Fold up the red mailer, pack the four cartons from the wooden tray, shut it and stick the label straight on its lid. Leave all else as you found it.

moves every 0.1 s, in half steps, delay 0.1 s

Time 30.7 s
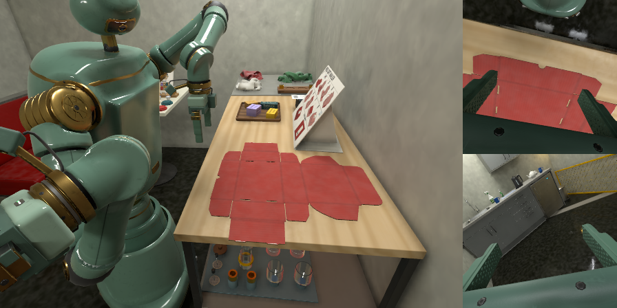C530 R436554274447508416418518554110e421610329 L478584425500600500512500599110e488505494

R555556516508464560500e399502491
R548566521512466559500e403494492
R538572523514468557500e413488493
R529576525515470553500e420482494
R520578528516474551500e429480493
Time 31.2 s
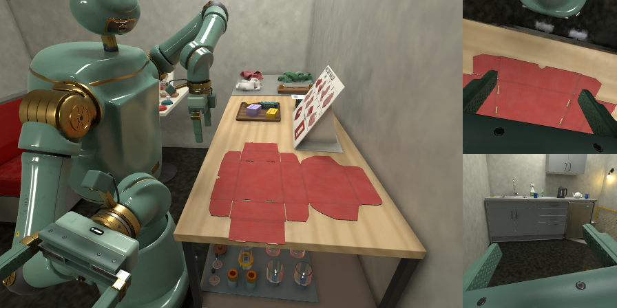C530 R449571280477493403409465524110e396608327 L478584425500600500512500599110e488505494

R512576529516476549500e437476493
R503572527516480543500e444476494
R497564524515482537500e453476496
R493558523512486532500e460478497
R490548520510488528500e469480496
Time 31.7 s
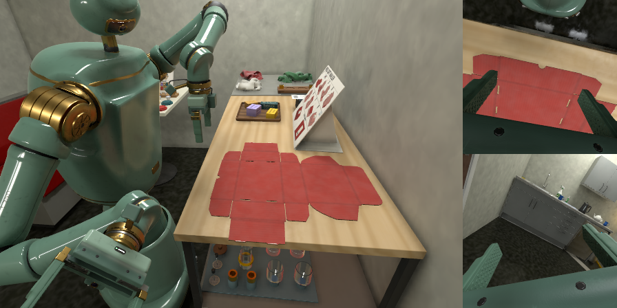C530 R451590287498501400429430501110e381602325 L478584425500600500512500599110e488505494

R490538518510492522500e476484497
R492528515508494515500
R495516509505496510500
R497506503
hold
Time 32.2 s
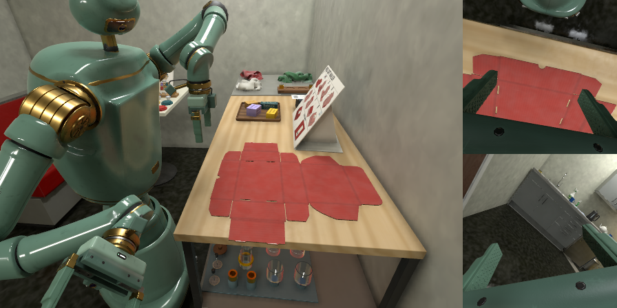C530 R449598291504507400441419492110e377599324 L478584425500600500512500599110e488505494

hold
hold
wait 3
R506496500497498500500
R513494501496496499500e507504498
R523488501493494499500e510508501
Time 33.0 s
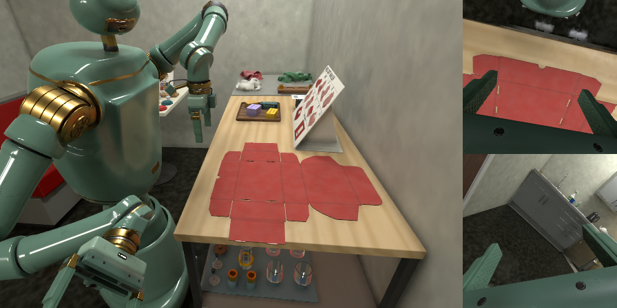C530 R450598291506505400441419492110e378599324 L478584425500600500512500599110e488505494

R531484504492490501500e516510500
R543478506489486501500e518508497
R553476506486482498500e522508496
R563472510483480498500e527510497
R573466516480476498500e532510496
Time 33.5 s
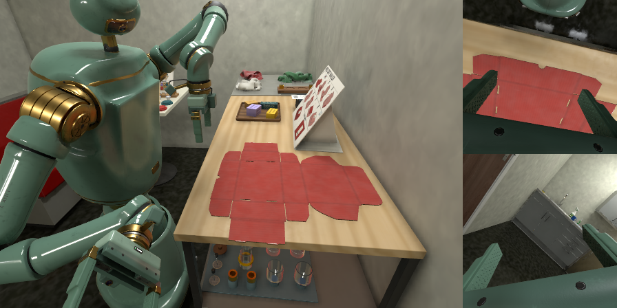C530 R463592292518494402442419494110e384602324 L478584425500600500512500599110e488505494

R584462523480472498500e537510495
R594458529479466497500e538508493
R603454540476462497500e541508493
R610452551474458496500e546506493
R615450563473454498500e550504491
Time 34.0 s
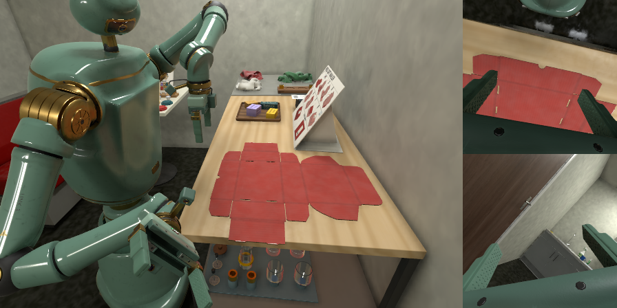C530 R488581302545474415441419494110e396606324 L478584425500600500512500599110e488505493

R621448577473448498500e552500490
R622448591472444499500e555496489
R620450606470440498500e557492489
R616454620469438499500e560488489
R608458635469436502500e562484487
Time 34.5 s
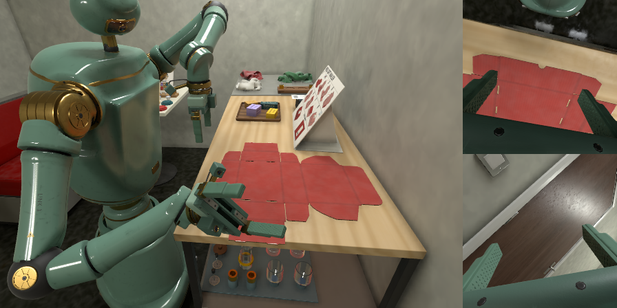C530 R519567327576454455444419487110e412606324 L478584425500600500512500599110e488505493

R597466644468432506500e563480486
R586474650467430508500e563476486
R570484654464432511500e563470486
R554494654463432515500e562464487
R540506649461432517500e562460487
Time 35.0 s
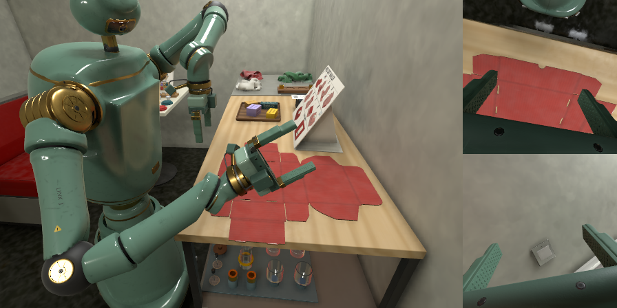C530 R539561363588454512457412483110e427602323 L478584425500600500512500599110e488505493

R525518639459436520500e560458489
R512532625458440524500
R500540609455444527500
R490546587454448529500e553448491
R483552565452454530500e548454497
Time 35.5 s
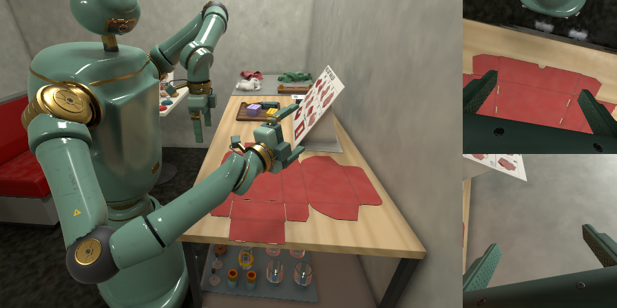C530 R543569398568491572482402505110e445589320 L478584425500600500512500599110e488505493

R479556545452458530500
R476554524450464530500
R475552504448470529500
R478548486449476527500
R480542472452480524500e528452501
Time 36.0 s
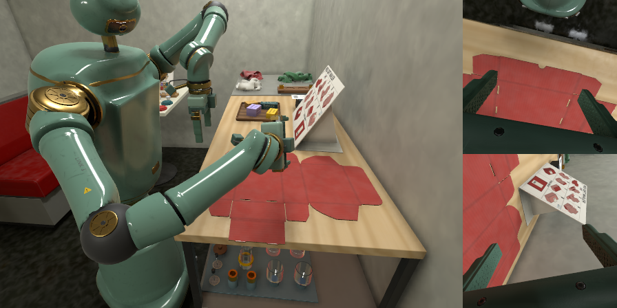C530 R538583404543536583498409541110e454578320 L478584425500600500512500599110e488505494

R479534460453484523500e524454503
R480526453455488521500e520454502
R484518446459490520500
R485514444460492518500
R488508444463496515500
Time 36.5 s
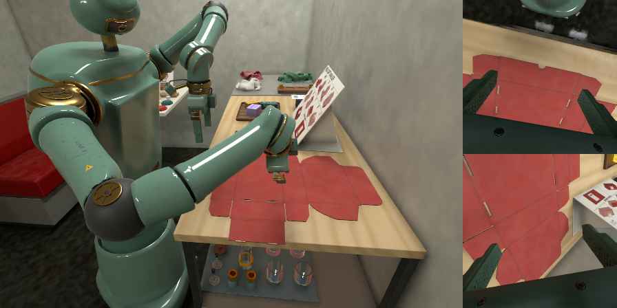C530 R533591390522575562507435576110e460563320 L478584425500600500512500599110e488505493

R491502447465498512500
R491498450472498510500
R493496457476498509500
R493494462481500507500
R495494472483500504500
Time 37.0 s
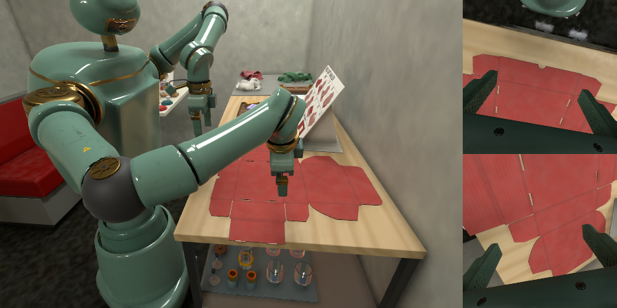C530 R532591378515589543510455589110e462556320 L478584425500600500512500599110e488505494

R496496480489500504500
R498496490493500502500
hold
hold
hold
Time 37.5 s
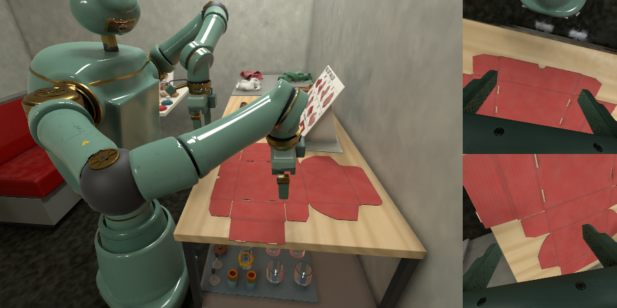C530 R531590375513592536511462592110e462553320 L478584425500600500512500599110e488505494

R498500499
R498504499499500502471 L503500503500500500491
R501522496490500505500 L521508516
R504544495479500508460 L543518530500500500485
R505560494470500510461 L567528545
R506566490465500512460 L582536556500500500483
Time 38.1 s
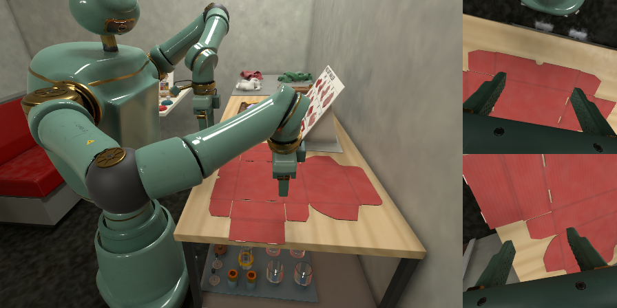C530 R532597374509596527512472595056e466554324 L484587429500600500512500599086e490509500

R508568488465500512465 L588538561
R512568489468500512470 L592540562500500500484
R525566490478500507500 L593540563
R536562492487500502500 L593540563501500498484
R536552492 L592540562
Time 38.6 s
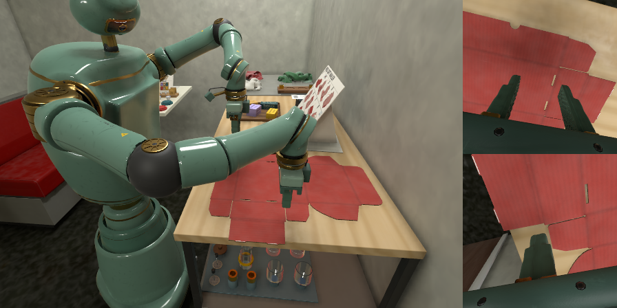C530 R537615371500600501514499599000e474558336 L509597446499600499512501599040e494522516

R531538495 L592540562501500498484
R518518497 L593538563
L595538562501500498487
R500498500 L593540561
L592542556500500497495
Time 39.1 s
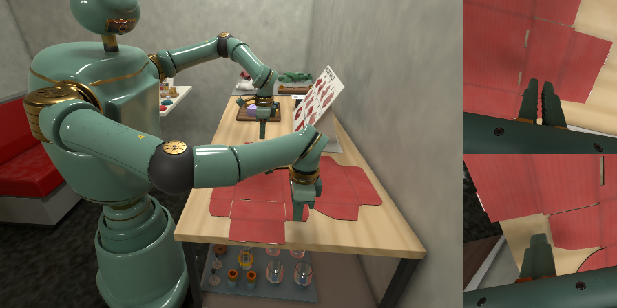C530 R542622370500600500514500599000e476561341 L533608463499600500512500599005e495535522

L586548541
L577554522
L557548502
L538536496
L518518495
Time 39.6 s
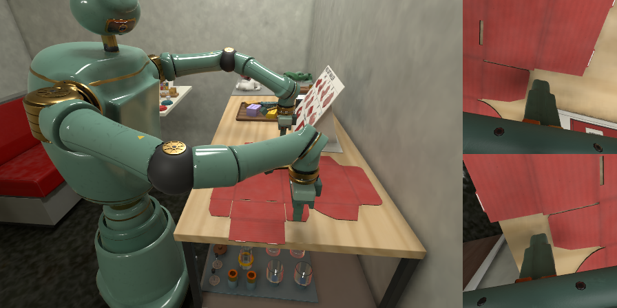C530 R542622370500600500514500599000e476561340 L551620471499600500512501599000e498545516

L507504495
hold
L500498497501500498500
hold
R500502500 L498500499
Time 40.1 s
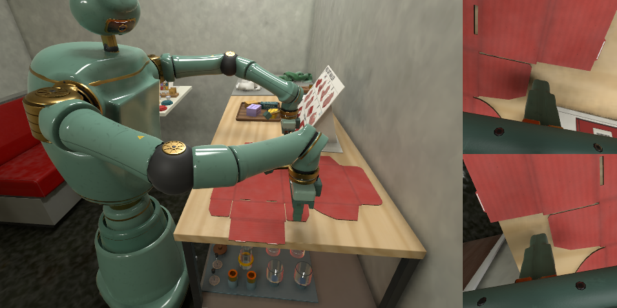C530 R542622370500600500514500599000e476561341 L554623471500600500512500599000e499548514

R502518501 L504512498500498500500
R502534501 L507526498
R500532503 L504524495500498500500
R502516507 L498514493
R501504514 L496504486
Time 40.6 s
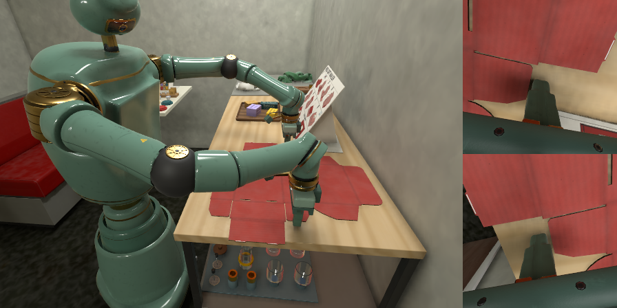C530 R543628371500600500514500599000e476564343 L555627470499600500510500599000e499551511

R500500518 L497500482
R501490514 L499490486
R501482514 L496480486
R501472517 L496470483
R501468520 L496468480
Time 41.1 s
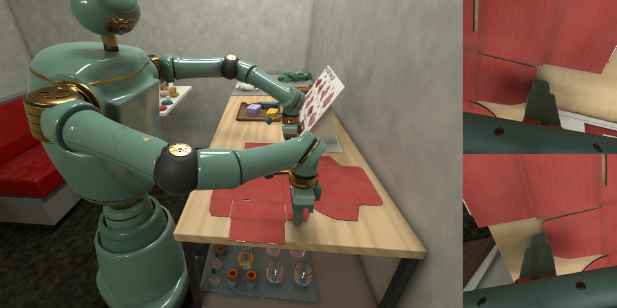C530 R543626372500600498514502599000e477563344 L555625469500600502510498599000e499549510

R500466521 L496468480
R501468523 L494470479e501476496
R503472524 L494472476
R501476523506498500500 L496474478494500500500
R501478508515498498500 L498480493486500501500
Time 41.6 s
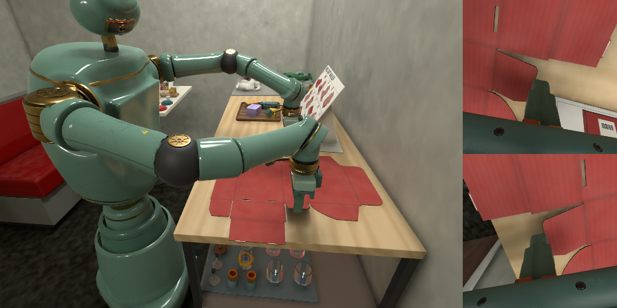C530 R543618375500600499514501599000e478560344 L555617466500600502510498599000e500545509

R496488489525500496500 L499490513475500502500
R494518468532500494500 L502518534468500504500
R490548460537500495500 L501548541463500505500
R494560473538500496500 L500560527461500505500
R500552494537500495500 L500552506465500504500
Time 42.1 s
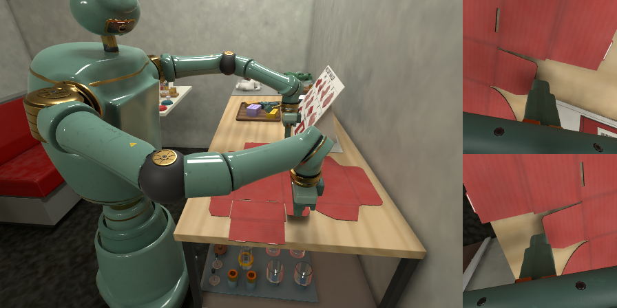C530 R542622370503597524513476596000e471567334 L555622471497597476510524597000e496553523

R503526521522500496500 L497526479477500501500
R504502541 L493500459
R504480544 L493478457
R505462537 L496462465
R506454548 L494456452
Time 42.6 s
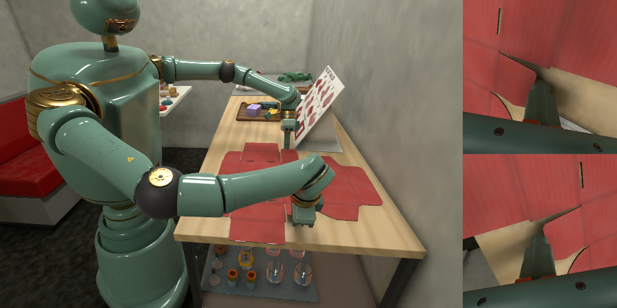C530 R543626374504593536512463592000e471570335 L555625467496593464510537593000e496556523

R508462558503500500500 L492462442
R509466550504500498500 L495468448496500502500e507480477
R506474551507500498500 L492474448492500501500
R506484553 L492484448
R508494555 L492494445
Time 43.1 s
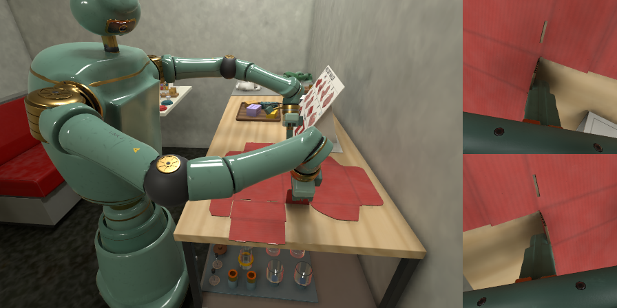C530 R545616388505592540512460591000e475566341 L553615452496592460510540591000e498551516

R508508555497500500500 L493508444504500498500
R508518552492500501500 L492520448508500499500
R506530545489500501500 L493530457510500498500
R504538535490500499500 L495538466510500498500
R501536523492500501500 L496536478510500498500
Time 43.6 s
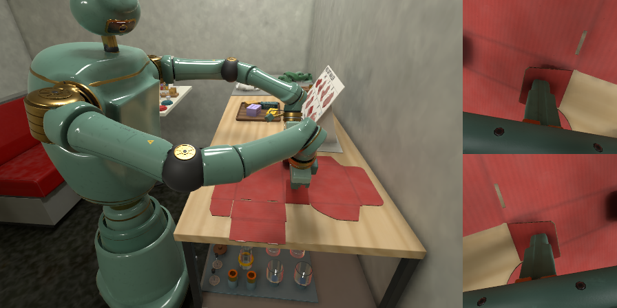C530 R547620402504594535513465593000e479568352 L552620439496594465510535593000e500554504

R501530511493500502500 L498530487507500498500
R500520506 L500520494
hold
R497482492504500498500 L499482510494500500500
R496456478510500498500 L501456523490500502500e498474541
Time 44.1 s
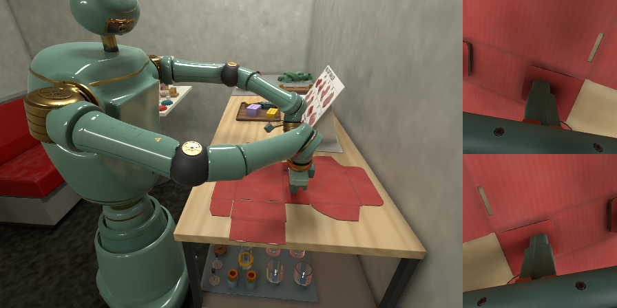C530 R547626404504595531513469594000e480569355 L552625436497595469510531595000e500556500

R493444457515500498500 L504444544487498502500
R489452440515500498500 L505452561486500501500
R487474430 L507474570490500502500
R486494431 L505492571
R472506435492500503500 L489506570508500499500
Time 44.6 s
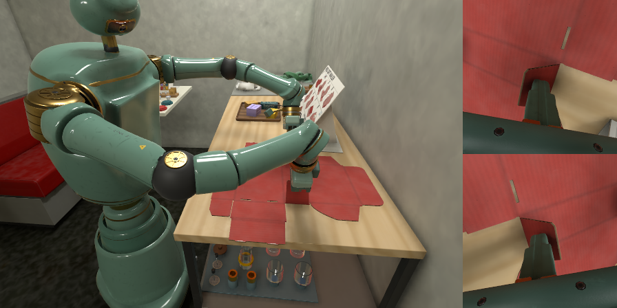C530 R545615392506592540512460591000e476567342 L553615449496592460509540591000e498551515

R455510442483500504500 L470510567518500497500
R431512458479500503500 L444510558523500499500
R410514475478500504500 L421512548523500499500e478466552
R401512488479500506500 L408510539521500497500
R399510497480500504500 L403508532520500499500
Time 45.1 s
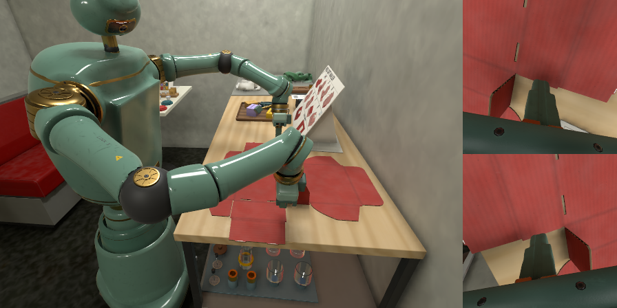C530 R529619378504597525513475596000e464565325 L540618466498597475510525596000e492545532

R397510500480498504500 L401510528518502500500
R399510500482498505500 L403510526518502500500
R399508500482500505500 L403508526520500499500
R402508499482500505500 L405508526520500499500
R418506500483500504500 L419506522516500500500
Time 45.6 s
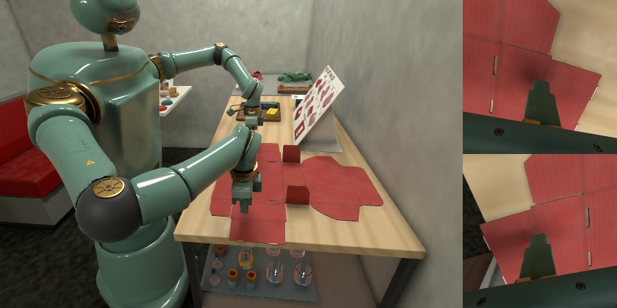C530 R502621377502600508513492599000e456563316 L515621473500600493510507599000e487540540

R438506501489500504500 L439504518513500501500
R465504501495500503500 L467502511e500488497
hold
R497500500499500502500 L498500499
hold
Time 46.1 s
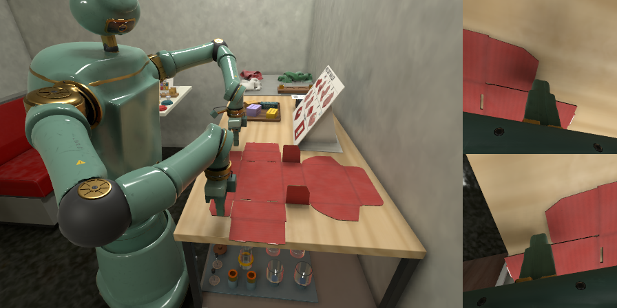C530 R492623377500600500513500599000e455562315 L504622476500600500510500599000e486538540

R499498502
hold
hold
R498500499 L505500507500502500500
R500502497 L508504512500504500500
R500516497 L506518511500504500500
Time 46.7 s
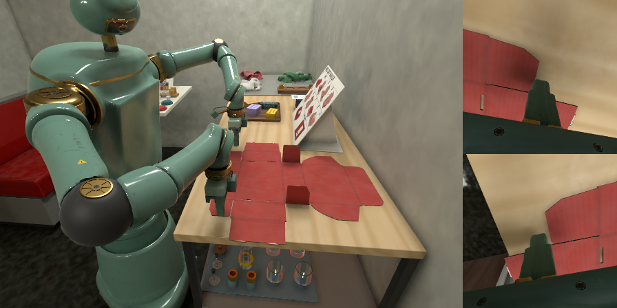C530 R492623377500600500513500599000e455562315 L505622477500600500511500599000e486538541

R500530500 L502530504
R497528503 L498526499
R500516506 L498514493
R501506514 L498504487
R501500520 L497500482
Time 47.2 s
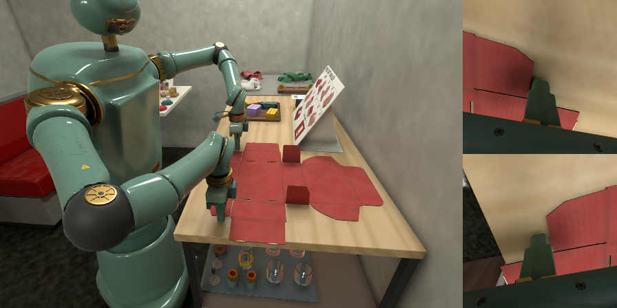C530 R492628377500600500513500599000e455565316 L505627476500600500513500599000e487541539

R501490514 L496492486
R500480506 L498482493
R499472504 L498472496
R500470506 L498470496
R501468508 L498470493
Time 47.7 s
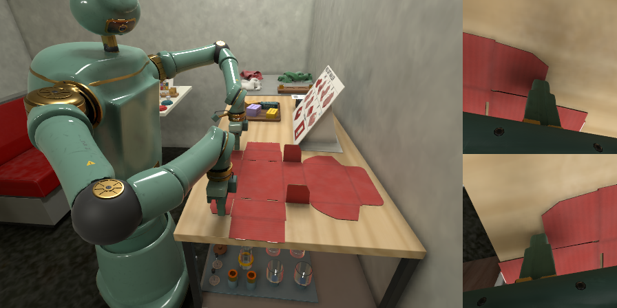C530 R492625380500600500513500599000e457563317 L505624474500600500513500599000e488539538

R502468510 L498470490
R502470513 L498470487
R502474513503500500500 L498474487
R498478499511500499500 L500478500489500501500
R496486480522500496500 L501486517476500503500
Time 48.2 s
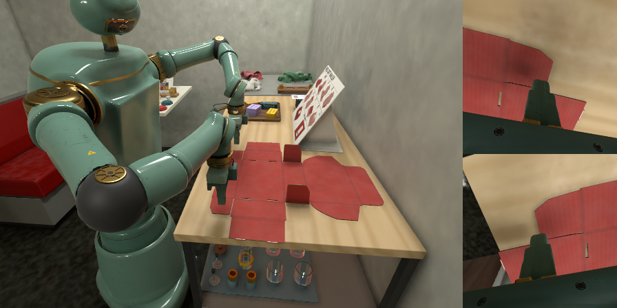C530 R493616383500600502513498599000e458559317 L505616471500600499513501599000e486535539

R492518467531500495500 L502516534469500505500
R492550461537500495500 L503550540465500507500
R494562473537500495500 L503562527462500507500
R497552495534500495500 L500550506465500504500
R503528521522500496500 L496526480477500501500
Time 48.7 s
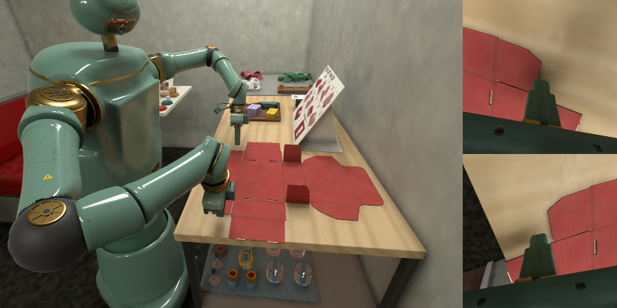C530 R491624376503596528513472595000e441565307 L506623478496596472512528595000e475546554

R507504538 L492502461
R507478541 L493478459
R504462532 L496460468
R504454535 L495454466
R506456542 L492458458
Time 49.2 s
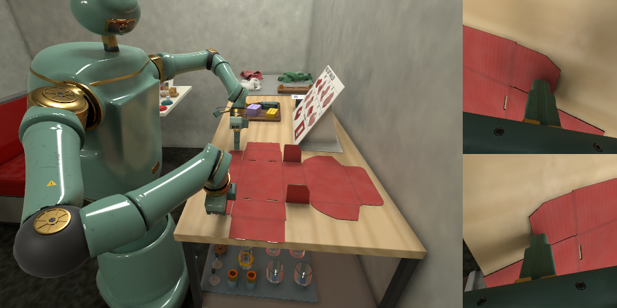C530 R493622384505593537512462592000e444567309 L505621470495593463512537592000e477547552

R509466548504500498500 L493468451496500502500e525480471
R509476550507500498500 L494476449493500502500
R506486553 L492486448
R506496553 L491496447
R508510555497500500500 L491508447503500500500
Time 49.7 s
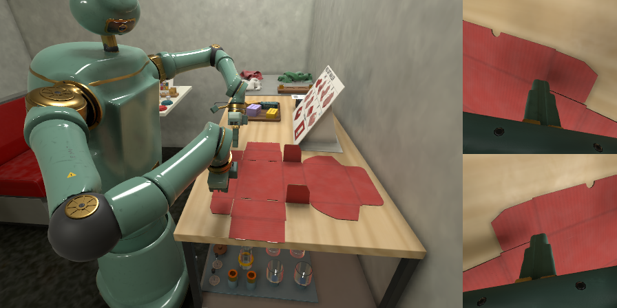C530 R494615398505592540512460591000e454567316 L503615456495592460512540591000e484544543

R508520552493500502500 L491518450507500498500
R506530545490500502500 L493530457510500498500
R505536534490500499500 L495538466510500498500
R501536523492500501500 L496536478508500497500
R499530513493500502500 L496528489507500498500
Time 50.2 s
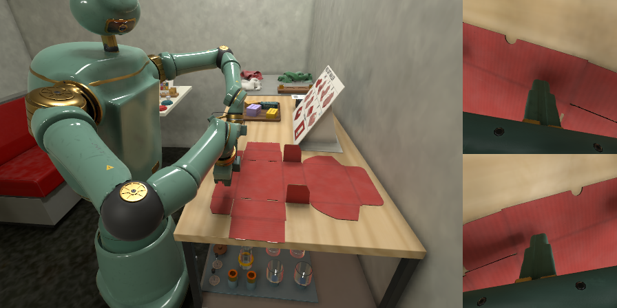C530 R496623409504594533512466593000e463571326 L501622445495594467512533594000e493545529

R499520507 L497520495
R500508500 L497510500
R498478490505500497500 L502478510494500500500
R494450476511500496500 L503450524489500501500
R492442458513500498500 L504442544486500501500
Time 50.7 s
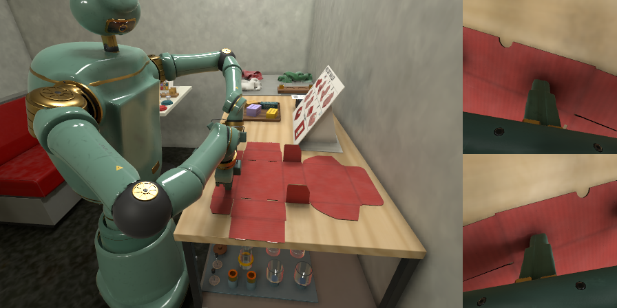C530 R496625410504595532512467594000e463572326 L501624444495595468512532594000e493546529

R490454441513500498500 L507454559487500502500
R488476431508500499500 L510476567492500501500
R486496431 L513494564
R469506444493500502500 L530502550
R452510461485500502500 L553504528502500501500
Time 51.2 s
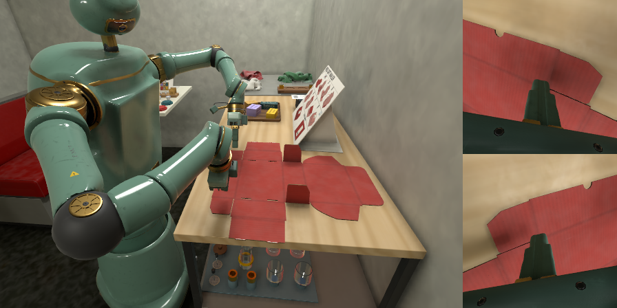C530 R494615394506591540512459591000e450567313 L503615459496591459512541591000e481544547

R442514487477502496500 L565508490
R440514511472502489500 L566510455
R444512531472502486500 L556512430e552500426
R453512539476500487500 L540514418
R474512541487500491500 L522514411
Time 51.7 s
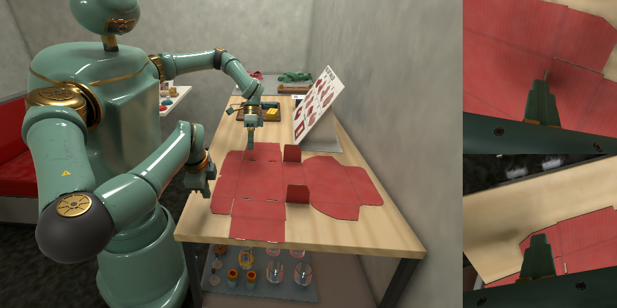C530 R480619392512597521511477597000e450565312 L519617455494591460512541591000e488546538

R493512539 L508514406
R499508523 L499514404
L495514403
L494512404
L493512408
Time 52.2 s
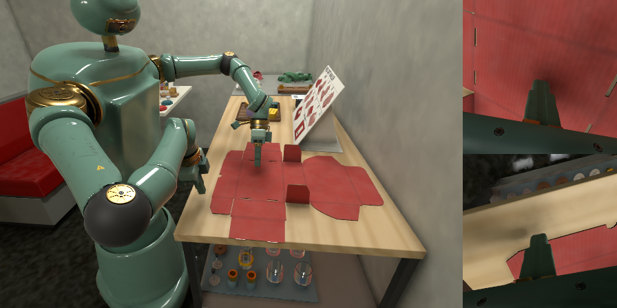C530 R477621400516598516511483598000e458568319 L522621428494591460512540591000e499549512

L495510424
L496508441e505502443
L496504468
hold
hold
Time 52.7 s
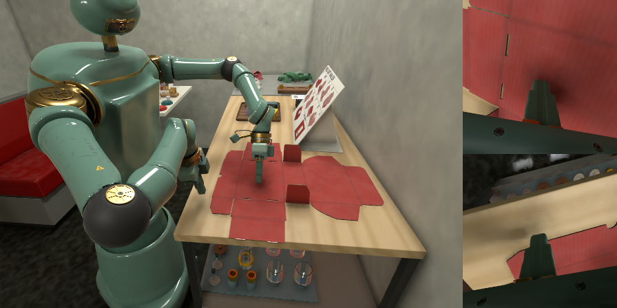C530 R477621400516597516511482598000e458568319 L521624412494591460512541591000e501551500

hold
R505498488497500503500 L496492520504500498500
R508496475495502506500 L492484546510500498500
R513494467492502509500 L488476574515500498500
R514494459492502509500 L483472592520502499500
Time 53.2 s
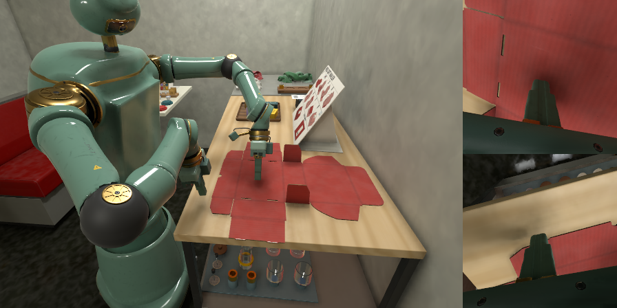C530 R478621397514598514512484598000e457567318 L520622417495593463512538592000e500548503

R517494456489502509500 L478476603521502497500
R517496456489502509500 L476486609521500497500
R517494456491502511500 L476494612520500499500
R517494456491502511500 L476498612520500499500
R520498459491502508500 L475498614520500499500
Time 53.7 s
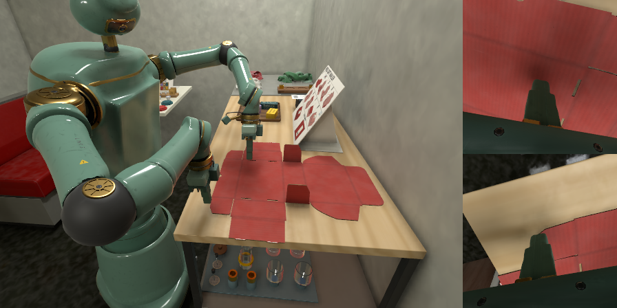C530 R483620385504600505515495599000e455561314 L514618447498598481513519597000e494536524

R523504464492502506500 L475498614520500499500e466472566
R529512473495500506500 L475498611520502499500
R531520482 L476502604518502500500
R524526491 L481518579514500499500e472512550
R511526496 L489532552510500498500e485534532
